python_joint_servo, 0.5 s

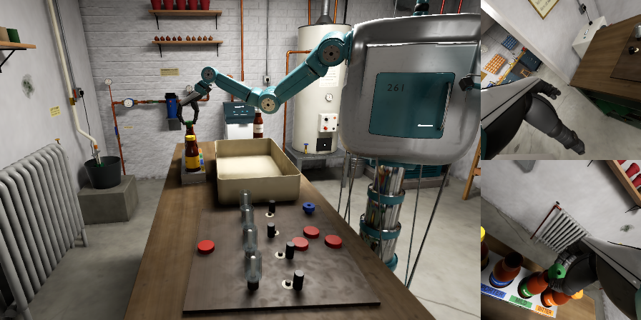R joints -17 44 91 74 28 -80 -11, 49 -821 211, 0 0 -100, 36 -93 0, 28, tips 15 26 124, 24 68 125, 6 69 125. L joints 64 38 -68 125 38 -97 73, 436 129 260, 0 0 -100, -100 0 0, 96, tips 15 12 123, 21 -106 124, 4 -106 125. Torso joints 473. Base. Camera 1066 -166 453, -87 -35 -34, -37 93 -1
right.servo_j([-0.301, 0.765, 1.585, 1.290, 0.491, -1.402, -0.196])
right.gripper.move(0.028)
right.move_thumb(0.015, 0.026, 0.124)
right.move_index(0.024, 0.068, 0.125)
right.move_middle(0.006, 0.069, 0.125)
left.servo_j([1.125, 0.667, -1.179, 2.189, 0.665, -1.697, 1.279])
left.gripper.move(0.096)
left.move_thumb(0.015, 0.012, 0.123)
left.move_index(0.021, -0.106, 0.124)
left.move_middle(0.004, -0.106, 0.125)
torso.move(0.473)
base.move(0.000, 0.000, 0.000)

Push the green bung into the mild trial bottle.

right.servo_j([-0.284, 0.731, 1.583, 1.278, 0.502, -1.349, -0.215])
right.gripper.move(0.012)
right.move_thumb(0.019, 0.065, 0.107)
right.move_index(0.021, 0.049, 0.119)
right.move_middle(0.005, 0.049, 0.117)
